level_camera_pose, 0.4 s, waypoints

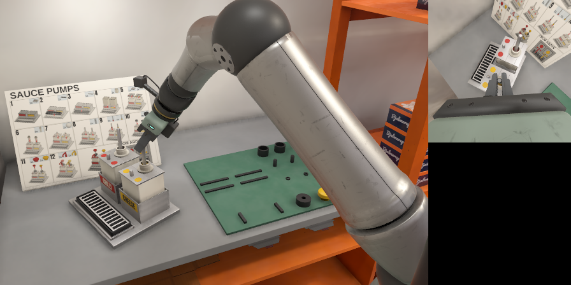R -186 455 813, -55 82 16, 28 0 96, 8. Camera 1458, 0 48 88, 100 1 0
R453614453445582516528500596008

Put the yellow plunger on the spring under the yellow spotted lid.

R454615453446582516528499596020
